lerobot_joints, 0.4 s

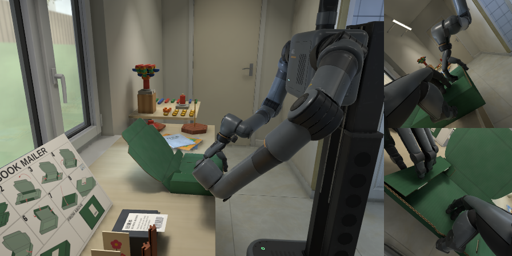R joints 8 24 -57 104 0 -75 62, 410 -34 728, -24 1 -97, 97 3 -24, 61, tips 17 8 124, 27 89 124, 6 82 124, -15 78 121. L joints 36 58 -85 80 -10 43 46, 453 125 761, 4 -46 -89, -5 89 -46, 44, tips 17 -18 123, 27 -82 125, 6 -76 124, -15 -76 121. Torso joints 688. Base. Camera 467 1025 1242, 5 -96 -29, -100 -6 1
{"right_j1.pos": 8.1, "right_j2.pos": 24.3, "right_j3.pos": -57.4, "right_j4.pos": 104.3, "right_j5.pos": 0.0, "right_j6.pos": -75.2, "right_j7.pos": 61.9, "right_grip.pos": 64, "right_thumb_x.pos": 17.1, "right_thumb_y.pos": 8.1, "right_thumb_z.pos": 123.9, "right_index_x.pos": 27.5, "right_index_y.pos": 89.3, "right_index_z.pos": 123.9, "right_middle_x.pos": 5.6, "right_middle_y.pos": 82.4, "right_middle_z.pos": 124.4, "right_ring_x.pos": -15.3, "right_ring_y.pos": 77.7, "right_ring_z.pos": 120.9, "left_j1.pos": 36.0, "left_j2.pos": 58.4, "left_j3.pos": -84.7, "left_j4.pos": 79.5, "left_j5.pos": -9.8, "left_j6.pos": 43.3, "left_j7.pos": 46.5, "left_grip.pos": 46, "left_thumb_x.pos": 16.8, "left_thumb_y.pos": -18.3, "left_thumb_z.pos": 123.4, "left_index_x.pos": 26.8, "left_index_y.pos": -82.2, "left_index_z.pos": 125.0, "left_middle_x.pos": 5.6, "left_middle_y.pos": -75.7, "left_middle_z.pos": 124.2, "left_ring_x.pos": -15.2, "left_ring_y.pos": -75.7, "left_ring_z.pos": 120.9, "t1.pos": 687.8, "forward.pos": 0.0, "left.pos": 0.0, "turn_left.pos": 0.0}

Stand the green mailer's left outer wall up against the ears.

{"right_j1.pos": 8.6, "right_j2.pos": 23.7, "right_j3.pos": -57.5, "right_j4.pos": 102.4, "right_j5.pos": 2.7, "right_j6.pos": -76.0, "right_j7.pos": 60.8, "right_grip.pos": 48, "right_thumb_x.pos": 16.9, "right_thumb_y.pos": 10.5, "right_thumb_z.pos": 123.8, "right_index_x.pos": 26.4, "right_index_y.pos": 82.8, "right_index_z.pos": 124.7, "right_middle_x.pos": 5.6, "right_middle_y.pos": 82.6, "right_middle_z.pos": 124.5, "right_ring_x.pos": -15.4, "right_ring_y.pos": 77.9, "right_ring_z.pos": 120.9, "left_j1.pos": 39.6, "left_j2.pos": 58.7, "left_j3.pos": -87.7, "left_j4.pos": 75.8, "left_j5.pos": -12.2, "left_j6.pos": 47.3, "left_j7.pos": 48.6, "left_grip.pos": 42, "left_thumb_x.pos": 16.8, "left_thumb_y.pos": -17.8, "left_thumb_z.pos": 123.6, "left_index_x.pos": 26.2, "left_index_y.pos": -76.1, "left_index_z.pos": 125.0, "left_middle_x.pos": 5.6, "left_middle_y.pos": -74.9, "left_middle_z.pos": 124.8, "left_ring_x.pos": -15.6, "left_ring_y.pos": -75.5, "left_ring_z.pos": 120.9, "t1.pos": 686.8, "forward.pos": 0.0, "left.pos": 0.0, "turn_left.pos": 0.0}
